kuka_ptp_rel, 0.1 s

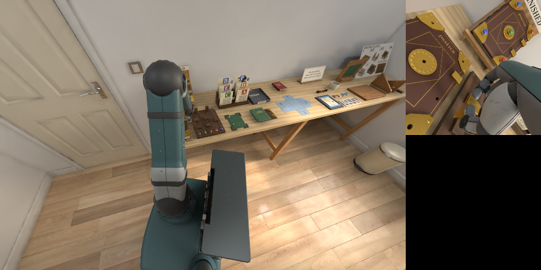R joints 83 28 117 -3 -20, 129 -531 111, -20 -6 -98, 39 -92 -3, 6, tips 18 32 107, 18 60 109, 6 45 63. Torso joints 679. Base. Head -82 52. Camera -50 99 774, 9 -61 -79, -99 -14 0

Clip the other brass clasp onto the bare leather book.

PTP_REL {A1 -0.68, A2 1.40, A3 0.39, A4 -2.04, A5 -0.19}
GRIP(0.0)
